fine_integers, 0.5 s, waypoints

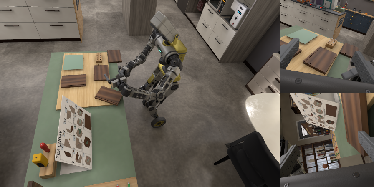R 506 126 977, 73 68 -12, -5 -12 -99, 110. L 573 198 1137, 25 -97 -7, -97 -25 0, 100. Base. Camera 737 1092 2019, -27 -58 -77, -95 30 11
50569,12552,97737,-16064,6461,-6511,11000,57321,19762,113652,14530,-11253,13553,10033,0,0,0

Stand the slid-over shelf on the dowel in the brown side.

50738,14879,93581,-15431,6658,-6211,11000,57333,19764,113637,14531,-11247,13552,10033,-4,-3,1
